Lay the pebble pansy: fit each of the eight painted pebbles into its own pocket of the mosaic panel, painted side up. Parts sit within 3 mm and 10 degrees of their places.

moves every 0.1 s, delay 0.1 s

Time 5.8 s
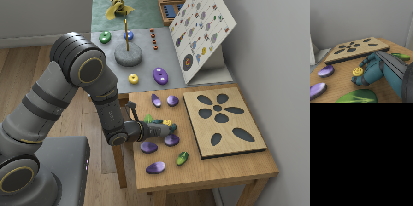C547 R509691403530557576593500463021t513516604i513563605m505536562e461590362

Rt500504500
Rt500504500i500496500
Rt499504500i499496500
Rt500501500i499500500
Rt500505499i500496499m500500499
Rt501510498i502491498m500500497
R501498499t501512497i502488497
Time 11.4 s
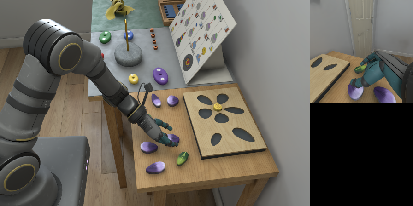C547 R510679378572567516522501402032t512509604i513570605m505536562e451581361

R460506460499507504500
R466507467499506504500
R475508476499505503500
R485506485
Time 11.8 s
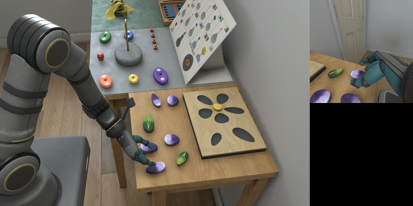C547 R495681364570570509513500401032t512509604i513570605m505536562e447577358

R494504492
R498501497
hold
hold
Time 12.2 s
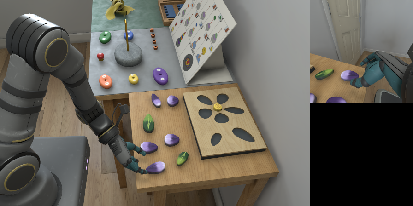C547 R491683360570571507511500401032t512509604i513570605m505536562e446577358

R508503500
R514507501
R518511501500501501500
R517512501
